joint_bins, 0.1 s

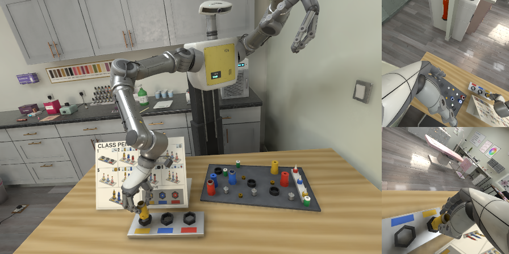R joints 57 81 -90 72 -119 56 -78, 551 -683 89, 0 0 -100, 19 -98 0, 21, tips 15 29 134, 26 66 135, 7 68 135, -11 47 60. L joints 110 2 -31 34 71 -101 81, 693 -203 585, -42 -54 -73, -79 -17 59, 104, tips 9 10 133, 25 -112 135, 6 -113 135, -11 -113 131. Torso joints 895. Base. Camera 1109 -708 593, -83 38 -40, 46 88 -12

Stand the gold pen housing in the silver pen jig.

129 123 128 122 129 136 134 16 128 128 128 128 128 128 128 128 128 128 128 128 128 128 128 127 128 128 127 255 128 128 128 128 128 128 128 128 128 128 128 128 128 128 128 128
